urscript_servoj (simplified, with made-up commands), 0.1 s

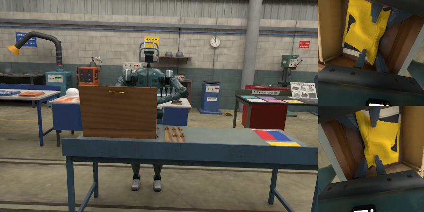R joints 40 31 -87 120 27 -82 -3, 306 -44 29, 25 14 -96, 97 0 25, 23. L joints 72 25 -120 120 36 -66 23, 311 46 30, 26 -15 -95, -97 0 -26, 28. Torso joints 483. Base. Camera 2500 121 663, -98 0 -20, -1 100 3
right: servoj([0.6973, 0.5470, -1.5187, 2.1020, 0.4760, -1.4322, -0.0484])
right: rq_move(201)
left: servoj([1.2595, 0.4333, -2.0985, 2.0989, 0.6290, -1.1460, 0.4043])
left: rq_move(190)
set_torso([0.483])
set_base([0.000, 0.000, 0.0000])

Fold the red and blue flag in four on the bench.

right: servoj([0.6990, 0.5502, -1.5166, 2.1049, 0.4797, -1.4329, -0.0498])
right: rq_move(190)
left: servoj([1.2629, 0.4344, -2.0962, 2.1035, 0.6328, -1.1490, 0.4039])
